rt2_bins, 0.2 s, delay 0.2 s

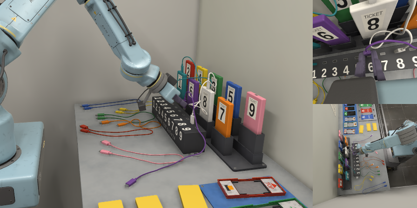R 600 170 909, 77 0 -64, -1 -100 0, 14. Base. Camera 254 -732 1212, 27 91 -31, 96 -27 3

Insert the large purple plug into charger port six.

0 127 127 124 128 128 128 228 128 128 128
